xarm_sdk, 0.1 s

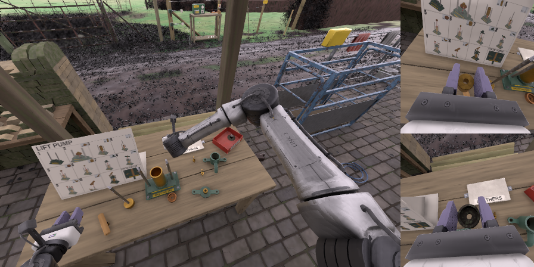R 650 -253 988, 71 -31 -63, -40 -92 0, 43. L 618 212 952, 85 -37 -37, -40 -92 0, 30. Base. Camera 219 -53 1522, 50 -45 -74, -66 -75 0
right.set_servo_cartesian([649.7, -253.1, 988.1, 180.0, -50.7, -23.7])
right.set_gripper_position(389)
left.set_servo_cartesian([617.9, 211.7, 951.6, 179.3, -68.0, -22.6])
left.set_gripper_position(274)
base.move(0.0, 0.0, 0.0)

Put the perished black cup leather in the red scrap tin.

right.set_servo_cartesian([641.9, -316.0, 972.6, 180.1, -48.2, -34.7])
right.set_gripper_position(367)
left.set_servo_cartesian([617.9, 211.6, 952.0, 179.3, -68.1, -22.6])
left.set_gripper_position(243)
base.move(0.1, 0.1, 0.0)
